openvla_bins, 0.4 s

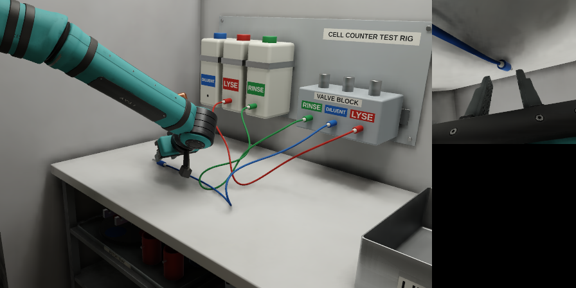R -142 34 1173, -45 32 83, -85 14 -51, 37. Camera 421, 3 -95 -30

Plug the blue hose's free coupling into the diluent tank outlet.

126 137 133 130 126 127 86
